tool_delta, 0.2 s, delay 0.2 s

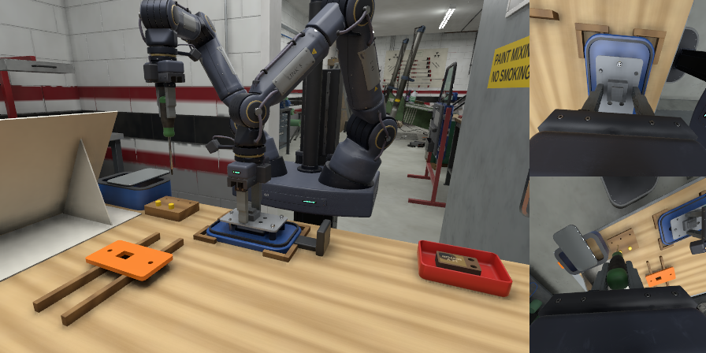R -247 57 773, -1 100 -1, 72 0 -69, 29. L -31 263 622, 0 100 0, 42 0 91, 52. Base. Camera 1198, 0 28 96, 100 -1 0

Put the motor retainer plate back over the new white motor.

R510584508500500500471 L467506442500501491500 B500500500
